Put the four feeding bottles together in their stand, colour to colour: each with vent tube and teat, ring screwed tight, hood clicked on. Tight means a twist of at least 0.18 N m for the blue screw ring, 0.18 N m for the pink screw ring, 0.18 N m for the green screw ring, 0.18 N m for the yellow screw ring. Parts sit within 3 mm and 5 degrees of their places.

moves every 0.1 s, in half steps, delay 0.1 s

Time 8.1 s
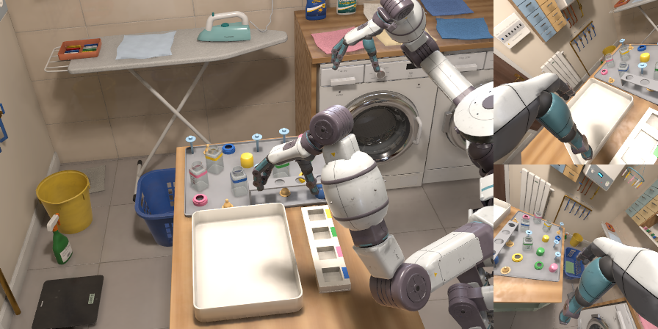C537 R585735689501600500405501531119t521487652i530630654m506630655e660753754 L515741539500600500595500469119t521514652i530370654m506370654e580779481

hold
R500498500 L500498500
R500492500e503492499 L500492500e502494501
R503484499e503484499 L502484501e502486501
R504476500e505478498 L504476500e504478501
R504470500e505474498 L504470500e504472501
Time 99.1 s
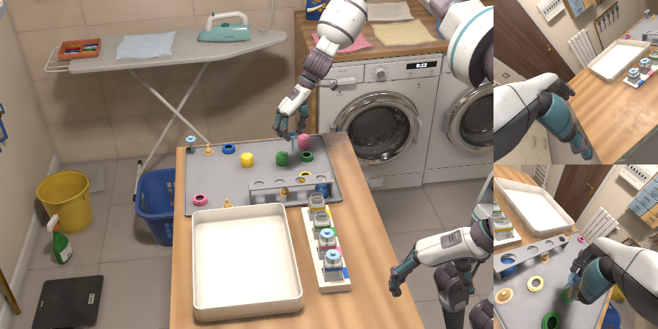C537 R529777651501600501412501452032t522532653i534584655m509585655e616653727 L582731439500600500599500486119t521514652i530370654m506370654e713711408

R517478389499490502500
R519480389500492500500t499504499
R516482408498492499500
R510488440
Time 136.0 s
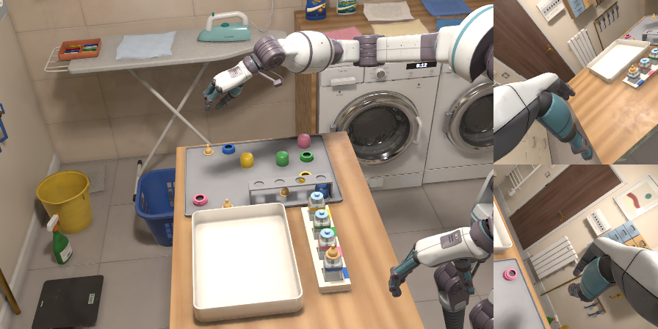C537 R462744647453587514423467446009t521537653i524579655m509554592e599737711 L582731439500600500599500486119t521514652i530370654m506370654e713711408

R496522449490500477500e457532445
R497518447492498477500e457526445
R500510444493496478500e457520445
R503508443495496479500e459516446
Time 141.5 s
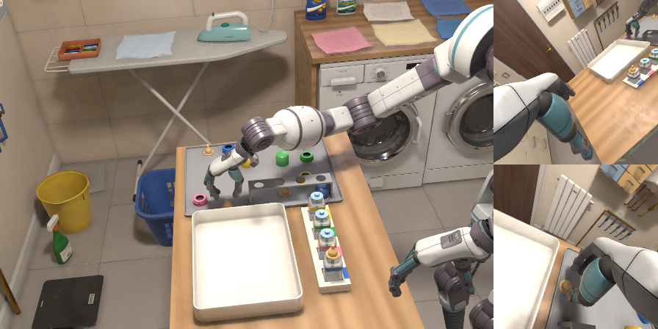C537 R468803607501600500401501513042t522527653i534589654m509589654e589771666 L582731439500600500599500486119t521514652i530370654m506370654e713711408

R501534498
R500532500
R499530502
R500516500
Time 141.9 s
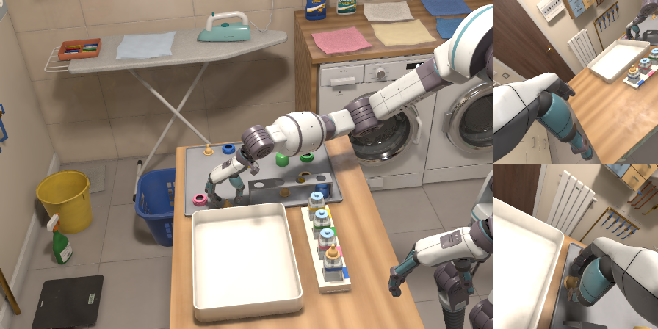C537 R468811607502600500401501512042t522527653i534589654m509589654e590772665 L582731439500600500599500486119t521514652i530370654m506370654e713711408

R500508500
hold
hold
Ri500499500m500499500
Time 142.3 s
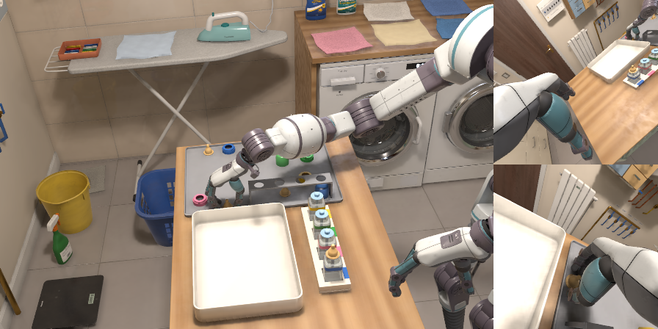C537 R468812607501600500401501512042t522527653i534589654m509589654e590772665 L582731439500600500599500486119t521514652i530370654m506370654e713711408

Rt500504500i500496500m500496500
Rt500508500i500492500m500492500
Rt500510500i500490500m500490500
Rt500510500i500489500m500489500
Rt500509500i500490500m500490500
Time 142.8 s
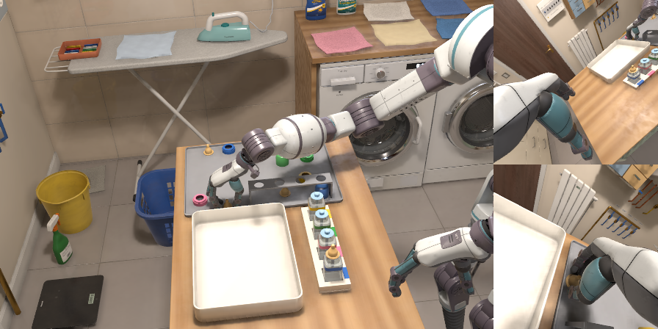C537 R468812607501600500401501512025t522535653i534580654m509580654e590772665 L582731439500600500599500486119t521514652i530370654m506370654e713711408

Rt500508500i500495500m500496500
Rt500499499i499500499m500500499
R502500501t500500499
R500484500
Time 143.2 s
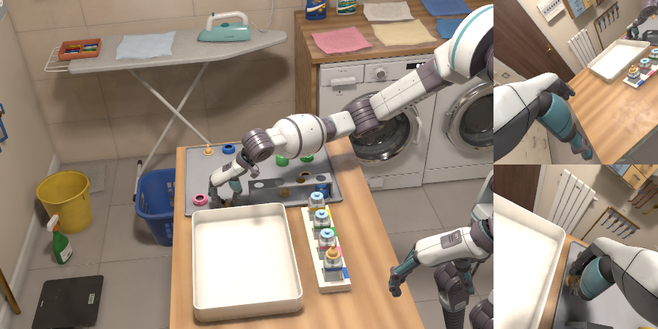C537 R468812607501600500401501512018t522538654i534576655m509577655e590772665 L582731439500600500599500486119t521514652i530370654m506370654e713711408

R500466500t500503500i500498500m500498500
R500456500
R500462500
R500476500
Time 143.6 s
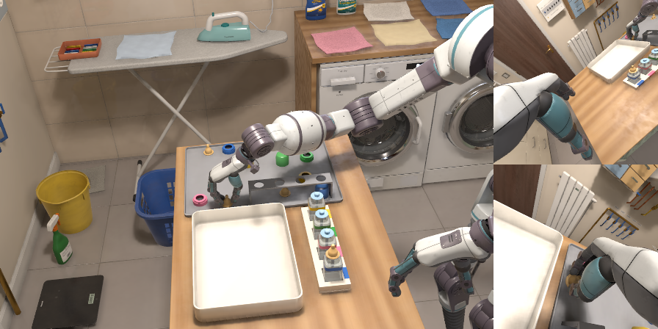C537 R469806607501600500401501512019t522537653i534576655m509576655e589771666 L582731439500600500599500486119t521514652i530370654m506370654e713711408

Rt500503499
hold
hold
hold
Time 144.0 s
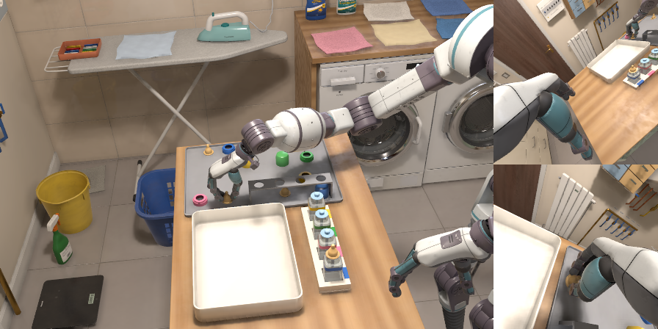C537 R468804607501600500401501512019t522537653i534576655m509576655e589770666 L582731439500600500599500486119t521514652i530370654m506370654e713711408

hold
hold
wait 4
R510480491502496501500
R523460479502490501500
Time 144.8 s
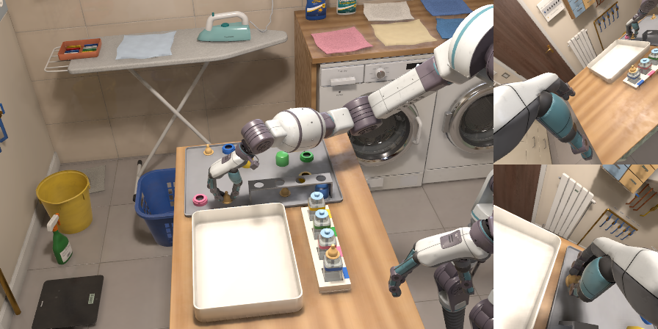C537 R469802606501600501401501511019t522537653i534576655m509576655e589770666 L582731439500600500599500486119t521514652i530370654m506370654e713711408

R541444464502484501500
R557440453503480499500e498490516
R567448442505474498500
R571460437505470498500
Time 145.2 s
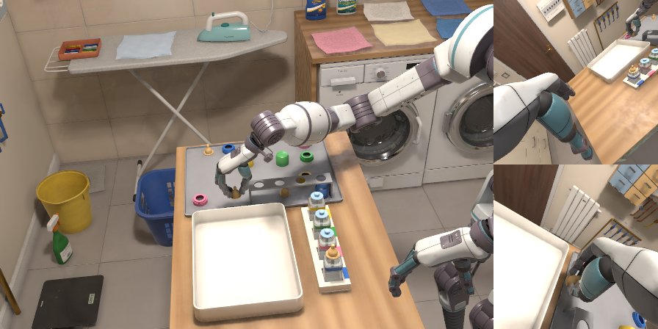C537 R480790597500600503400500497019t522537653i534576655m509576655e589769669 L582731439500600500599500486119t521514652i530370654m506370654e713711408

R577472433505470498500
R578476431505470498500
R580478432505468498500
R580480432504468500500
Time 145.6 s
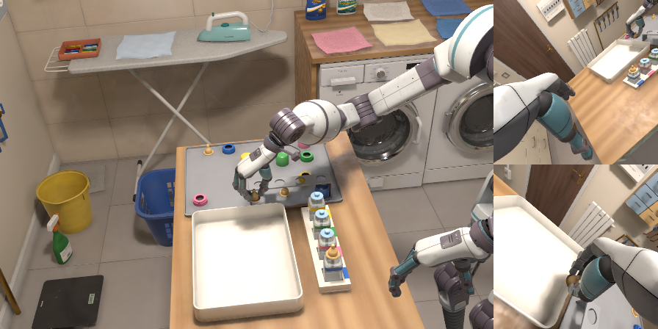C537 R496785583499600508403501475019t522537653i534576655m509576655e590770670 L582731439500600500599500486119t521514652i530370654m506370654e713711408

R580480432504470500500
R580478430504470500500
R580478430504468500500e492498488
R580480432504468500500
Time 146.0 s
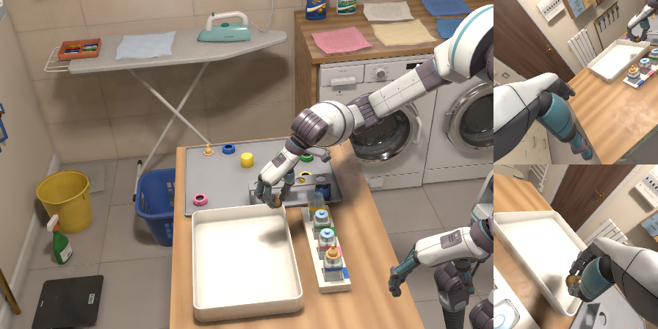C537 R513780569496599511411501454019t522537653i534576655m509576655e590770668 L582731439500600500599500486119t521514652i530370654m506370654e713711408

R579478434504468500500
R580478432504468500500
R580478430504468501500
R580482430504470501500
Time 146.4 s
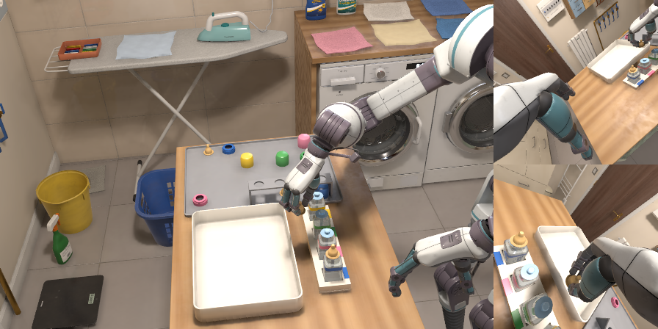C537 R530776555491599513424502435019t522537653i534576655m509576655e587771662 L582731439500600500599500486119t521514652i530370654m506370654e713711408

R578490436504472501500
R572502442504472501500
R551520457502480501500
R529530475500488500500
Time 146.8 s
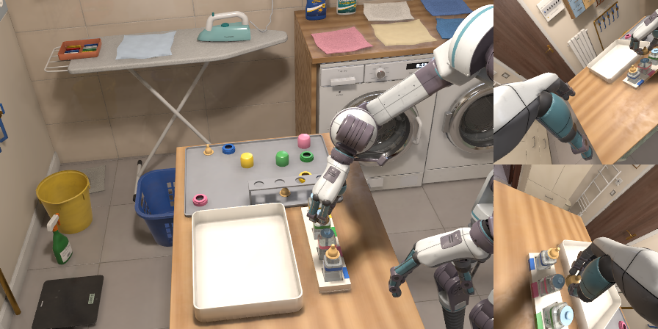C537 R544776543487598513438502422019t522537653i534576655m509576655e587773656 L582731439500600500599500486119t521514652i530370654m506370654e713711408

R512524490
hold
hold
hold
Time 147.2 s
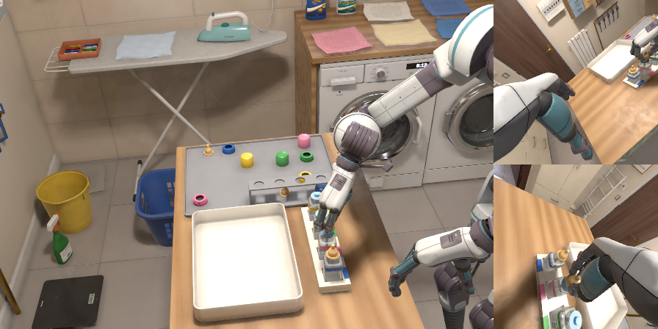C537 R545779542487598513439502421019t522537653i534576655m509576655e588774656 L582730439500600500599500486119t521514652i530370654m506370654e713711408

hold
R497502503497500497500
R494504504493500491500
R493508506491500486500
R492508505489500485500
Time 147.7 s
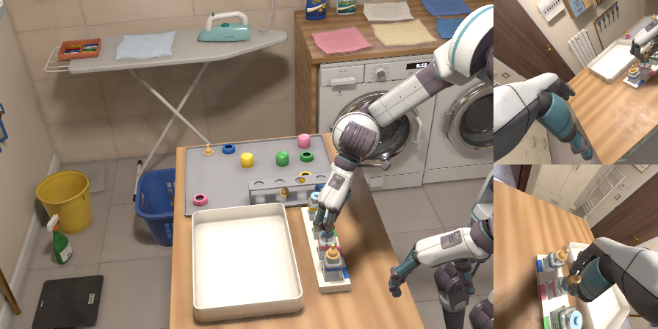C537 R545779542491599510439502420019t522537653i534576655m509576655e589775658 L582731439500600500599500486119t521514652i530370654m506370654e713711408

R492508505488500487500
R494506504491500490500
R497502501496500494500
hold
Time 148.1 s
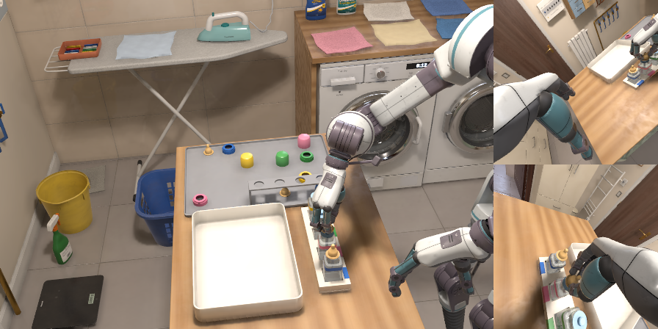C537 R544781543500600503440502420019t522537653i534576655m509576655e591775660 L582731439500600500599500486119t521514652i530370654m506370654e713711408

R500500500
hold
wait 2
R500508500
R503516499501500503500
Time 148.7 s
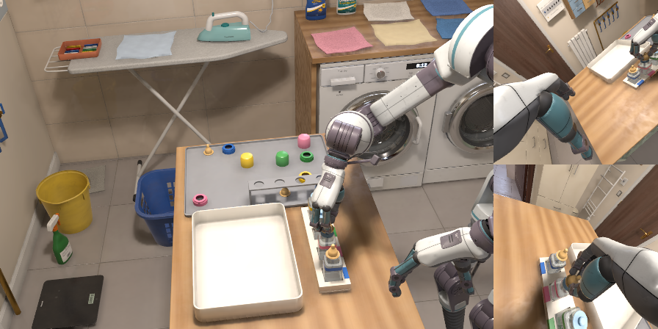C537 R544781543500600503440502420019t522537653i534576655m509576655e591775660 L582731439500600500599500486119t521514652i530370654m506370654e713711408

R503520499
R500516500
R500510500
hold
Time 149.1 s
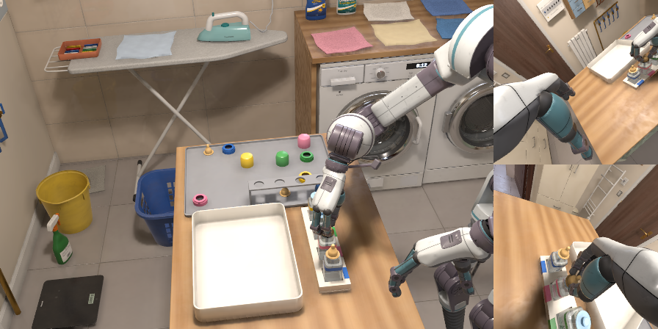C537 R544784543499600503440502420019t522537653i534576655m509576655e593776660 L582731439500600500599500486119t521514652i530370654m506370654e713711408

R500500500
hold
Rt501502500i500499500
Rt500501500i500499500m500499500
Rt500499500i500501500m500501500
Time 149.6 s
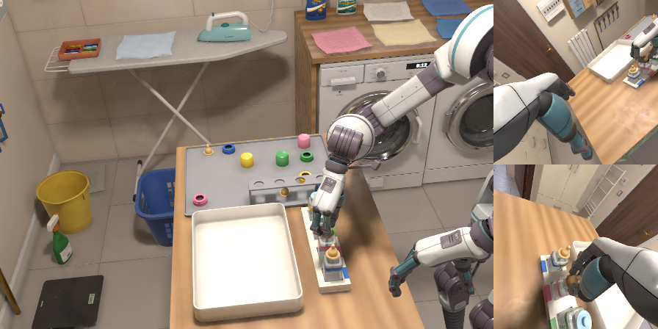C537 R544785543499600503440502420019t522537653i534576655m509576655e593776660 L582731439500600500599500486119t521514652i530370654m506370654e713711408

hold
Rt500499500i500502500m500502500
Rt500499500
Rt500497500i500503500m500503500
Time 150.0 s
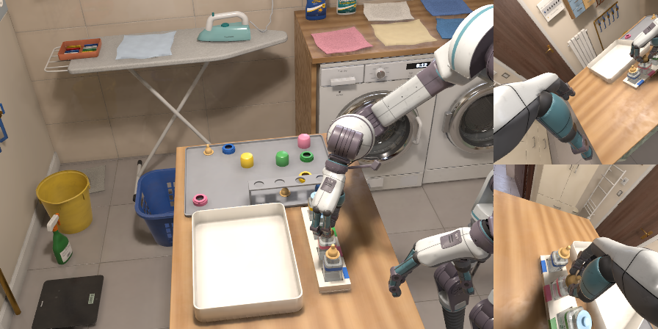C537 R544785543499600503440502420022t522536653i534578655m509578655e593776660 L582731439500600500599500486119t521514652i530370654m506370654e713711408

Rt500493500i500508500m500508500
Ri500508500m500508500
Rt500496500
hold
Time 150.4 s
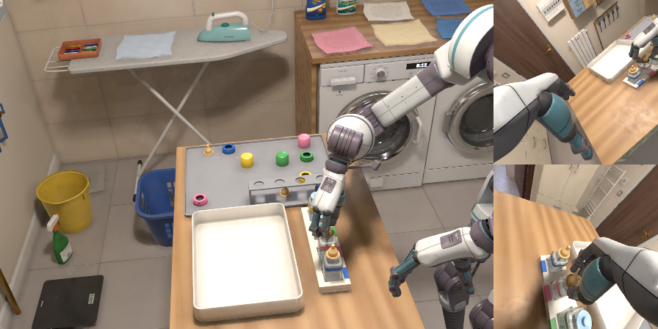C537 R544785543499600503440502420037t521529653i534586655m509586655e593776660 L582731439500600500599500486119t521514652i530370654m506370654e713711408

hold
R500496500
R500476500t500498500i499503500m500503500
R499456504
R485450522501502498500t500498500
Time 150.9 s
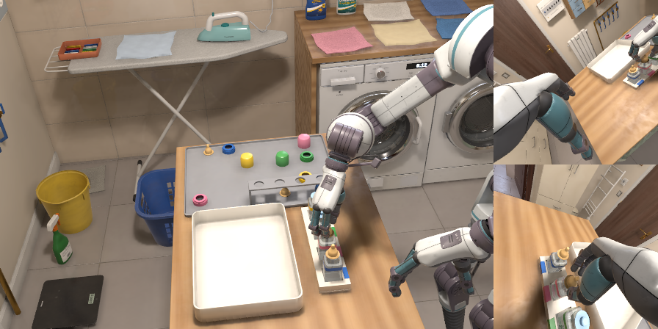C537 R544780543499600503440502420040t521528653i533588655m509589655e591775660 L582730439500600500599500486119t521514652i530370654m506370654e713711408

R469458546501504498500i500501500
R453480572498504499500
R445502588498506499500
R440514595500506500500
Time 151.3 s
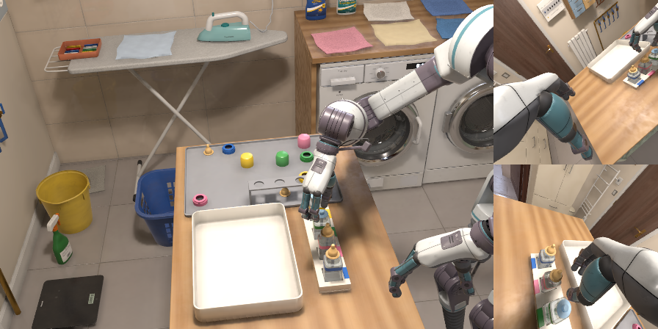C537 R535775556500600503437502422042t521527653i533589655m509590655e591770670 L582731439500600500599500486119t521514652i530370654m506370654e713711408

R438514594500506500500
R439516592500506500500
R439518592500508500500
R439516592500508500500
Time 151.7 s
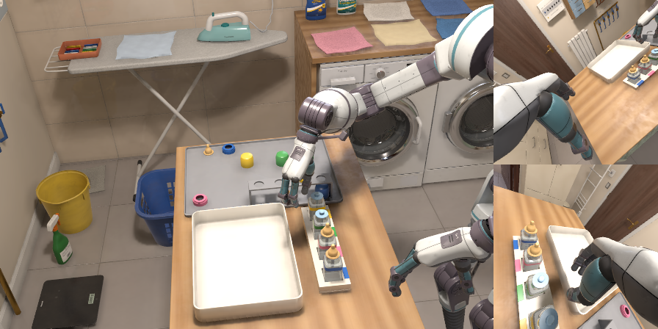C537 R522778576500600502434502425042t521527653i533589655m509590655e595765684 L582731439499600500599500486119t521514652i530370654m506370654e713711408

R439516592500506500500
R439516592500506500500
R441516593500506500500
R441516593500506500500
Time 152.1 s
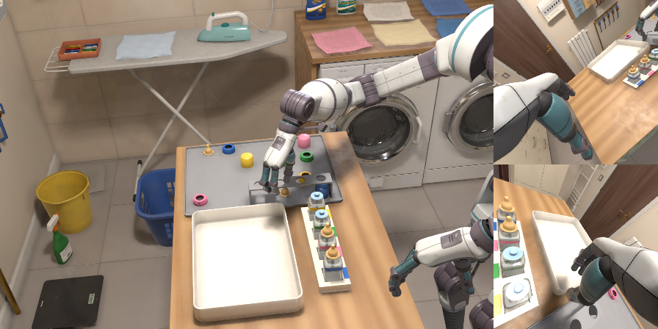C537 R510782596501600502430502428042t521527653i533589655m509590655e599759695 L582731439500600500599500486119t521514652i530370654m506370654e713711408

R441516593500506500500
R439516592500508500500
R439514592499508502500
R442516591500506500500
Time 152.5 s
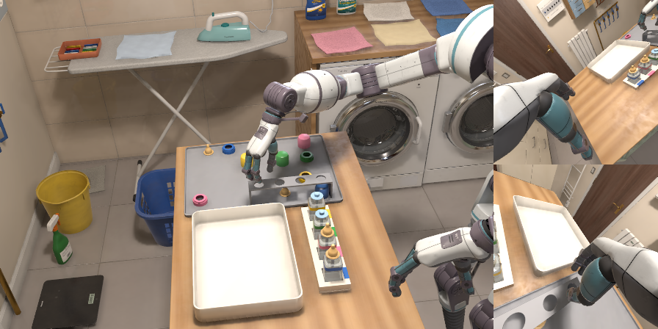C537 R497785615501600501427502432042t521527653i533589655m509590655e601754701 L582731439499600500599500486119t521514652i530370654m506370654e713711408

R441514593502506501500
R439514592501508503500
R439516592499508502500
R439516592500508500500
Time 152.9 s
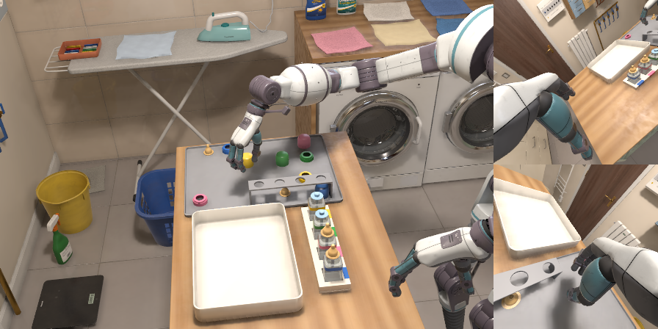C537 R484789635501600501424501435042t521527653i533589655m509590655e601751704 L582731439500600500599500486119t521514652i530370654m506370654e713711408

R439516592502508501500
R442516591502506501500
R442516591501506503500
R440516590499506502500
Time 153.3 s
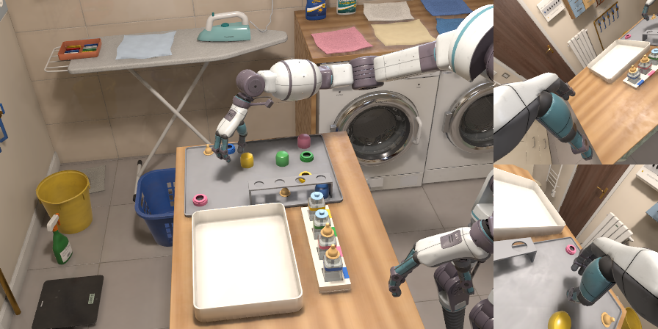C537 R472792654501600501421502439042t521527653i533589655m509590655e597748702 L582731439500600500599500486119t521514652i530370654m506370654e713711408

R439516592500506500500
R439516592502508501500
R441514593
R442514591501506503500
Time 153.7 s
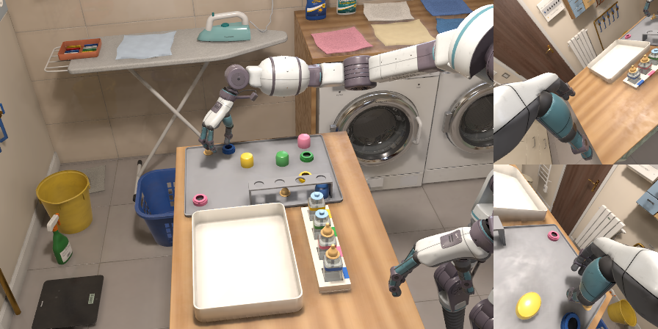C537 R459795674502600500418502443042t521527653i533589655m509590655e589745697 L582731439500600500599500486119t521514652i530370654m506370654e713711408

R443516587501506503500
R455526566504506501500
R470530544504504501500
R484522520
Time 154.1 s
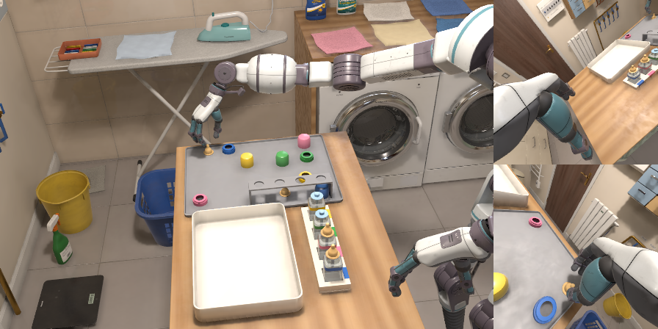C537 R449800689501600500416501445042t521527653i533589655m509590655e579740689 L582731439500600500599500486119t521514652i530370654m506370654e713711408

hold
hold
hold
R501514498
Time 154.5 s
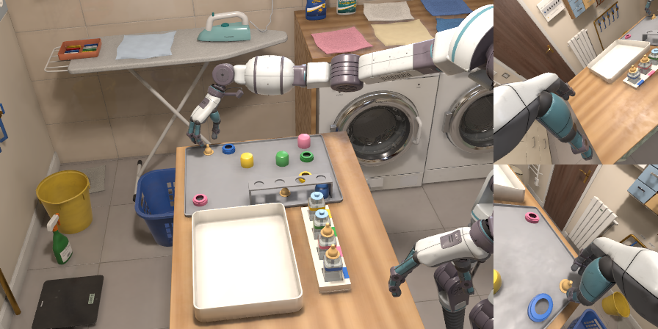C537 R449801690501600501416501446042t521527653i533589655m509590655e578740688 L582730439500600500599500486119t521514652i530370654m506370654e713711408

R499528497
R499538497
R499536497
R500534500
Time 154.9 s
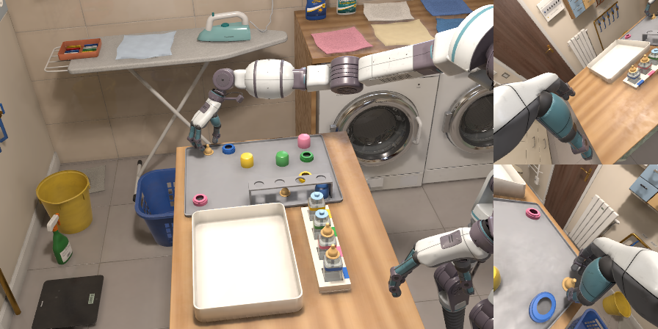C537 R449808689501600501416501446042t521527653i533589655m509590655e577741686 L582731439500600500599500486119t521514652i530370654m506370654e713711408

R500528500
R500518500
R500510500
hold
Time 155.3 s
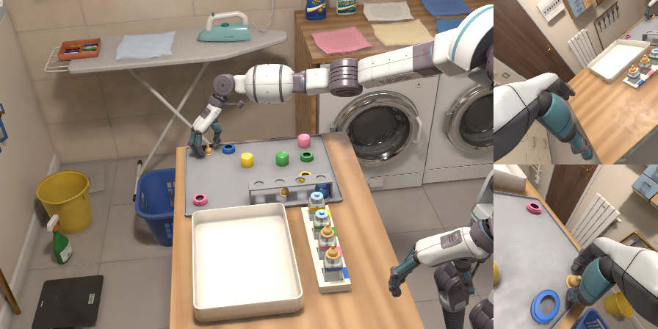C537 R449812689501600501416501446042t521527653i533589655m509590655e577742684 L582731439500600500599500486119t521514652i530370654m506370654e713711408

hold
Rt500502500i500497500m500497500
Rt500505500i500494500m500494500
Rt500509500i500491500m500491500
Rt500511500i500490500m500490500
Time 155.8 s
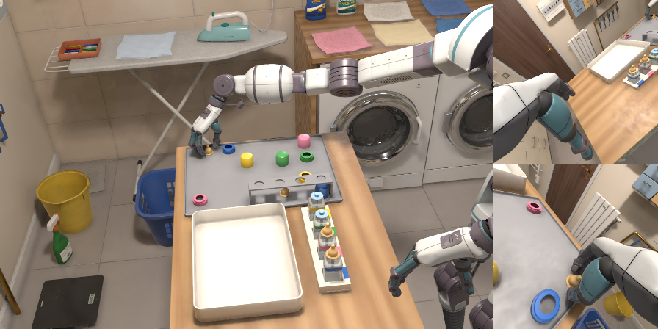C537 R449812689501600501416501446032t521532653i533584655m509584655e577742684 L582731439500600500599500486119t521514652i530370654m506370654e713711408

Rt500511500i500489500m500489500
Rt500509500i500494500m500494500
Rt500500499i500498499m500498499
Rt500503499i500498499m500498498
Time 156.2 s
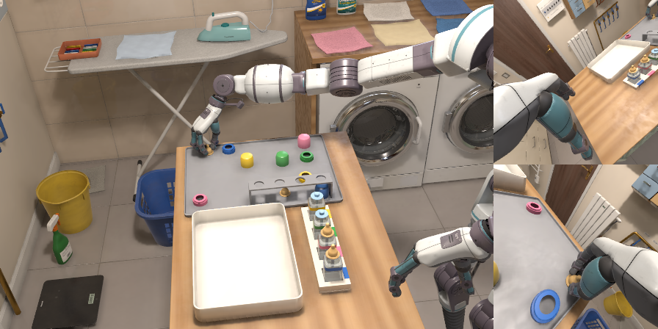C537 R449812689501600501416501446019t521538654i534577655m509577656e577742684 L582731439500600500599500486119t521514652i530370654m506370654e713711408

R500498500
R500482500t501505499m500497499
R500466500
R500458500
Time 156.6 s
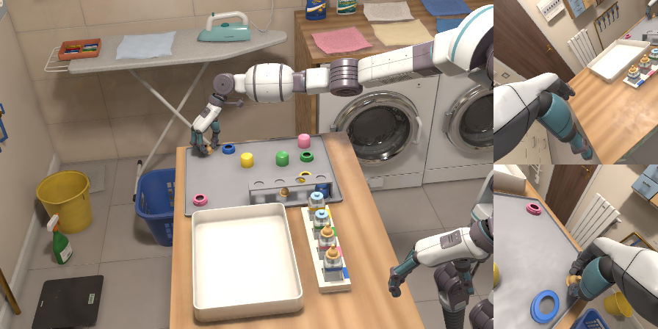C537 R449809689501600501416501446018t521537654i534576655m510577655e577742686 L582731439500600500599500486119t521514652i530370654m506370654e713711408

R500462500
R500476500
R500492500
hold
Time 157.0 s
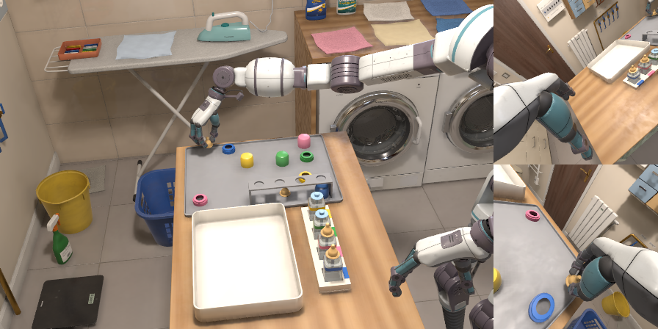C537 R449803689501600501416501446018t522538654i534576655m510577655e578741687 L582731439500600500599500486119t521514652i530370654m506370654e713711408

hold
R513490482
R531482458
R550478438500498500500
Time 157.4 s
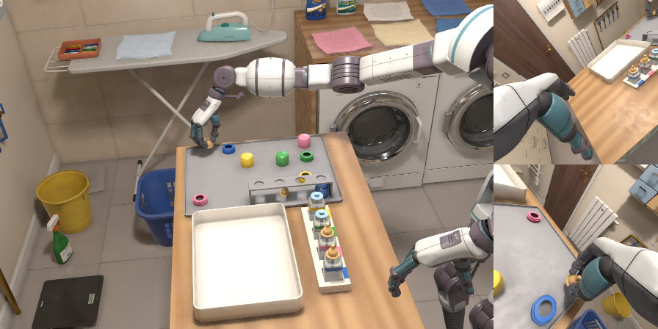C537 R451802685501600501416501446018t522538654i534576655m510577655e582744691 L582731439500600500599500486119t521514652i530370654m506370654e713711408

R561478425
R565480415499496497500
R565480414499496497500
R563478415499496497500
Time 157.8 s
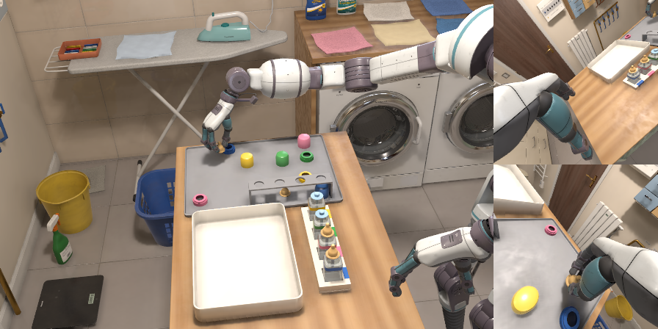C537 R464797668501600502417502444018t522538654i534576655m510577655e595749700 L582730439500600500599500486119t521514652i530370654m506370654e713711408

R565482415499496497500e537504531
R565480415497496497500
R565478415497496497500
R565476415498496499500
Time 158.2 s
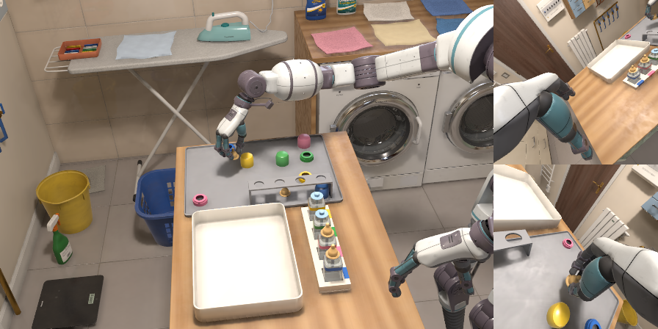C537 R476793653501600502418502442018t522538654i534576655m510577655e600749705 L582731439500600500599500486119t521514652i530370654m506370654e713711408

R565478415499496497500
R565480415499496497500
R563480415499496497500
R563484415499496497500
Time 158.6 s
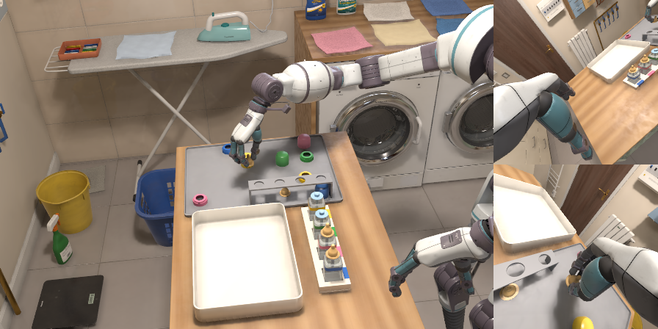C537 R491788633502600502420503440018t522538654i534576655m510577655e605751707 L582731439500600500599500486119t521514652i530370654m506370654e713711408

R563484413499496497500
R563484415501496498500
R563486415501496498500
R565488415499496497500
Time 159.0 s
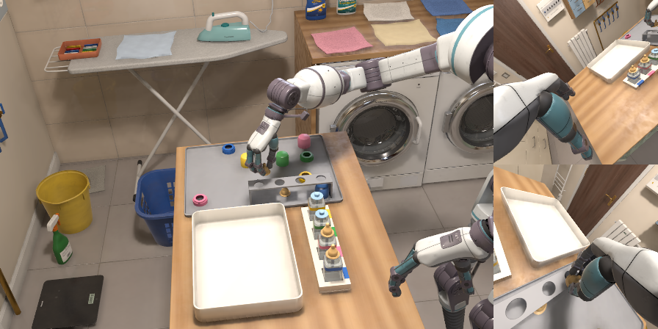C537 R505785614502600503422504438018t522538653i534576655m510577655e605754705 L582731439500600500599500486119t521514652i530370654m506370654e713711408

R565488414499496497500
R563488415501496498500
R563488415500496500500
R563486415498496499500e489532457
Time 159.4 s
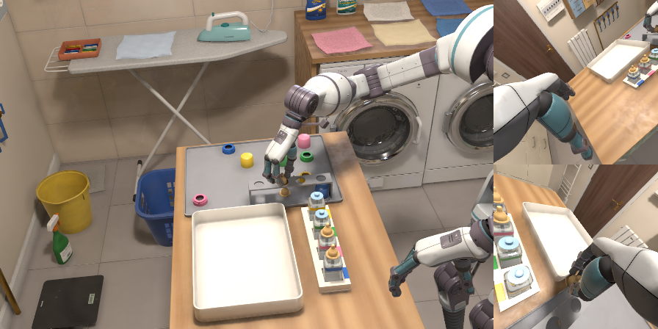C537 R518782596503600503423504436018t522538653i534576655m510577655e603759699 L582731439500600500599500486119t521514652i530370654m506370654e713711408

R565488414499496497500e486534452
R563486415501496498500e481532448
R563488415501496498500
R563488415499496497500
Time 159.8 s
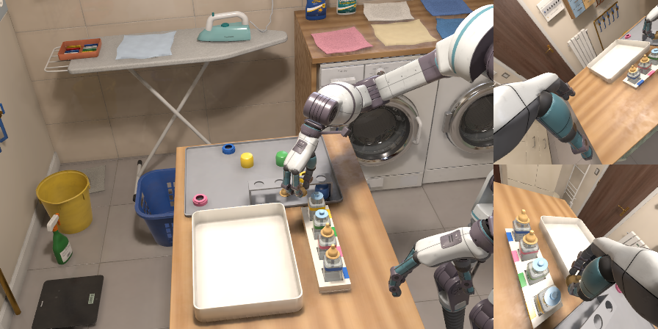C537 R532779578503600503425504434018t522538653i534576655m510577655e599766688 L582731439500600500599500486119t521514652i530370654m506370654e713711408

R561490419498496499500
R548502435500496500500
R532514456
R516514480
